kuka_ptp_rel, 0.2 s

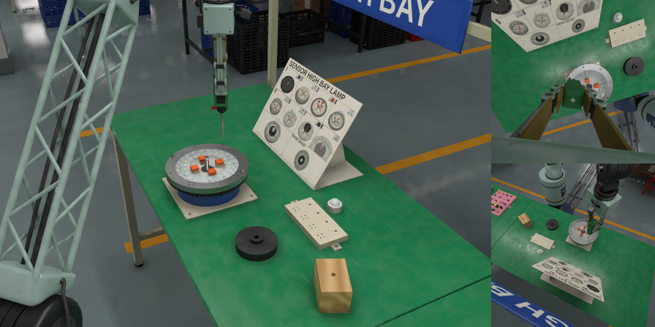R joints 44 38 69 0 74 72, 670 -618 315, -2 1 -100, -90 43 2, 41. Torso joints 34. Camera -591 -102 913, 76 -36 -54, -43 -90 -1

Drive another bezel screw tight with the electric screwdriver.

PTP_REL {A1 -0.36, A2 0.98, A3 0.41, A4 0.01, A5 -1.40, A6 0.33}
GRIP(31.4)
